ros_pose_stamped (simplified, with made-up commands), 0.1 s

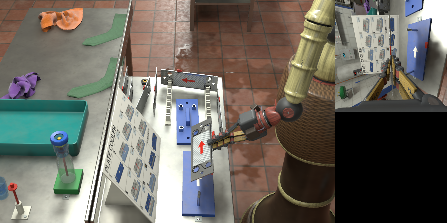R 443 319 1056, 83 4 -56, -56 -4 -83, 4. Base. Camera 467 1456 2160, 9 -76 -65, -99 -10 -1
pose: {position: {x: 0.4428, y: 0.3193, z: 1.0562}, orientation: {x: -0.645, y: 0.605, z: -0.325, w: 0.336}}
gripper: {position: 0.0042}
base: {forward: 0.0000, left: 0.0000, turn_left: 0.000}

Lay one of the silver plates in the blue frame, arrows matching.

pose: {position: {x: 0.4431, y: 0.3195, z: 1.0253}, orientation: {x: -0.611, y: 0.567, z: -0.381, w: 0.400}}
gripper: {position: 0.0000}
base: {forward: -0.0001, left: 0.0000, turn_left: 0.000}
